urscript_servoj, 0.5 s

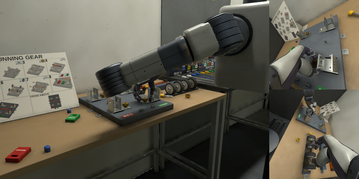R joints 92 90 -86 126 110 -61 -29, 395 -290 991, 0 0 -100, 47 88 0, 36, tips 15 21 124, 24 73 125, 6 72 125, -10 40 66, -22 39 60. L joints 62 34 -81 128 32 -112 105, 447 112 871, 0 0 -100, -91 -41 0, 36, tips 15 -21 125, 24 -72 126, 6 -72 125, -10 -41 66, -22 -39 60. Torso joints 657. Base. Camera -167 830 1164, 66 -70 -25, -73 -68 -2
servoj([1.6050, 1.5655, -1.5081, 2.2063, 1.9249, -1.0662, -0.5088]) # right
rq_move(159) # right
set_thumb([0.015, 0.021, 0.124]) # right
set_index([0.024, 0.073, 0.125]) # right
set_middle([0.006, 0.072, 0.125]) # right
set_ring([-0.010, 0.040, 0.066]) # right
set_little([-0.022, 0.039, 0.060]) # right
servoj([1.0896, 0.5983, -1.4076, 2.2427, 0.5583, -1.9515, 1.8368]) # left
rq_move(160) # left
set_thumb([0.015, -0.021, 0.125]) # left
set_index([0.024, -0.072, 0.126]) # left
set_middle([0.006, -0.072, 0.125]) # left
set_ring([-0.010, -0.041, 0.066]) # left
set_little([-0.022, -0.039, 0.060]) # left
set_torso([0.657])
set_base([0.000, 0.000, 0.0000])

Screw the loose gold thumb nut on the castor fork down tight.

servoj([1.6040, 1.5656, -1.5091, 2.2061, 1.9243, -1.0648, -0.5096]) # right
set_thumb([0.014, 0.021, 0.124]) # right
set_index([0.024, 0.072, 0.125]) # right
set_little([-0.021, 0.039, 0.059]) # right
servoj([1.1017, 0.5980, -1.4222, 2.2416, 0.5654, -1.9441, 1.8471]) # left
rq_move(189) # left
set_thumb([0.015, -0.027, 0.125]) # left
set_index([0.024, -0.066, 0.126]) # left
set_middle([0.006, -0.067, 0.125]) # left
set_little([-0.021, -0.039, 0.060]) # left
